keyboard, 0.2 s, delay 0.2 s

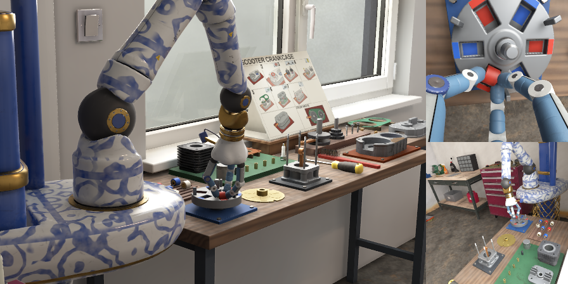R 38 510 1697, -7 98 21, 95 1 30, 12, tips 0 -24 147, 7 5 146, -8 5 147. Base. Camera 567, 0 22 98, 100 -1 0

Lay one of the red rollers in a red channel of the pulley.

> z14 thumb 0 -6 0 index 1 1 0
